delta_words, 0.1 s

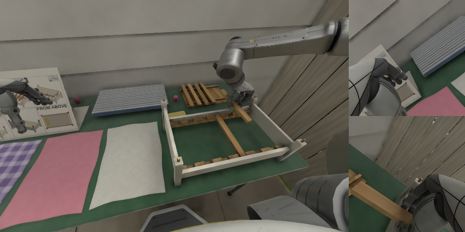R 288 384 456, 0 100 2, 97 -1 25, 19, tips 15 30 134, 26 65 136, 7 66 135, -11 67 131. L -435 275 275, 0 100 0, 21 0 -98, 104, tips 9 10 133, 25 -112 135, 6 -113 135, -11 -113 131. Base. Head -12 46. Camera 508, 0 72 69, 100 0 0

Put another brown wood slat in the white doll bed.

R right 4 down 1 near 44 tipnear 1 close 15t502518495i498489496m500495497r500499499 L right 0 tipaway 0 B500500500 E500500
